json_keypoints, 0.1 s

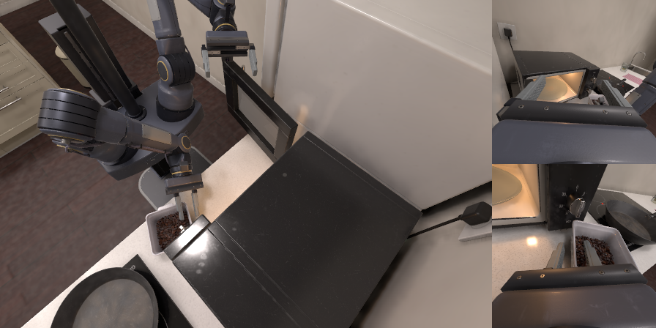R 488 -117 970, 76 -51 -40, -40 -85 34, 38. L 387 192 1274, 79 -60 -7, -60 -80 11, 110. Camera 759 -128 1699, -33 32 -89, 71 70 -1
{"right": {"points": [396.0, -55.4, 1017.8, 499.0, -92.1, 960.6, 476.2, -141.2, 980.1]}, "left": {"points": [291.4, 264.4, 1282.3, 348.1, 140.3, 1281.0, 425.4, 243.8, 1266.9]}}

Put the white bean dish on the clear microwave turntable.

{"right": {"points": [404.5, -61.2, 1012.1, 499.9, -114.3, 961.3, 491.9, -131.3, 968.1]}, "left": {"points": [291.4, 264.6, 1282.3, 348.0, 140.4, 1280.9, 425.4, 243.9, 1266.9]}}
